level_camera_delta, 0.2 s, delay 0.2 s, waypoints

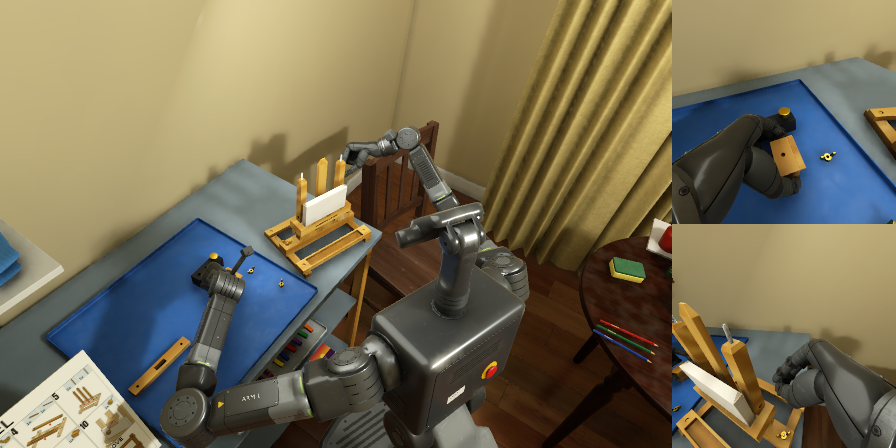R 90 940 1134, -50 74 -46, -77 -13 63, 0, tips 14 40 123, 24 49 125, 6 49 125, -10 41 60, -21 40 54. L -221 1099 829, 27 87 42, 84 0 -54, 54, tips 15 -11 124, 24 -81 125, 7 -80 126, -10 -41 66, -21 -39 60. Base. Camera 1137, 5 72 70, 100 -7 0

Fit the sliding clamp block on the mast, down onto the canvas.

R500500499t499502499i500500500m500499500r501500500l501499501 L500500500500501500482t501478497i499510499m500511498r500500497l501499498 B499500500
